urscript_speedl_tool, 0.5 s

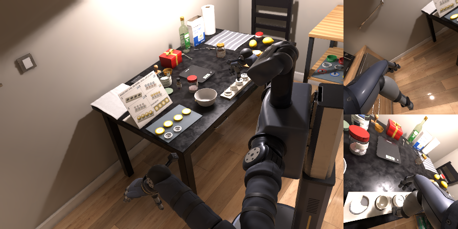R 253 1026 1627, -1 100 0, -32 -1 95, 57, tips 15 11 124, 24 83 125, 6 82 125, -10 40 66, -21 39 59. L -216 846 621, 0 100 0, 85 0 -53, 96, tips 15 12 123, 21 -106 124, 4 -106 125, -13 -107 122, -28 -104 102. Base. Camera 1875, -9 61 78, 99 15 0

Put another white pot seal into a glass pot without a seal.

speedl(in_tool([0.215, -0.092, -0.012, -0.01, 0.00, 0.08]), a=5) # right
rq_move(104) # right
set_thumb([0.000, 0.000, 0.000]) # right
set_index([0.000, 0.000, 0.000]) # right
set_middle([0.000, 0.000, 0.000]) # right
set_ring([0.000, 0.000, 0.000]) # right
set_little([0.000, 0.000, 0.000]) # right
speedl(in_tool([0.000, 0.000, 0.000, 0.00, 0.00, 0.00]), a=5) # left
rq_move(0) # left
set_thumb([0.000, 0.000, 0.000]) # left
set_index([0.000, 0.000, 0.000]) # left
set_middle([0.000, 0.000, 0.000]) # left
set_ring([0.000, 0.000, 0.000]) # left
set_little([0.000, 0.000, 0.000]) # left
set_base([0.000, 0.000, 0.000])
